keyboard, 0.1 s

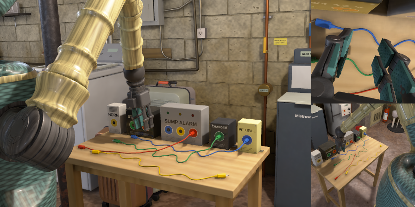R -69 424 1490, 11 99 12, 73 0 -68, 42. Camera 507, -1 22 98, 100 5 0

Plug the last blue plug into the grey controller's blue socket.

> a18 f7 w13 x1
